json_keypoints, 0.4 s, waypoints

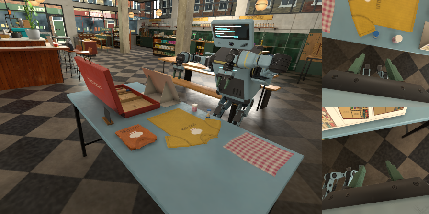R 290 -487 153, 22 1 -98, 5 -100 0, 59. L 399 92 225, 31 -2 -95, -6 -100 0, 59. Base. Camera 1547 714 588, -60 -68 -41, -76 65 4
{"right": {"points": [264.2, -487.4, 270.0, 288.1, -447.0, 152.7, 292.4, -526.1, 153.1]}, "left": {"points": [361.2, 94.6, 339.2, 396.3, 52.7, 225.3, 401.4, 132.0, 225.3]}, "base": [0.0, 0.0, 0.000]}

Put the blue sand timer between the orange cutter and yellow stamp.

{"base": [0.0, 24.6, 0.000]}
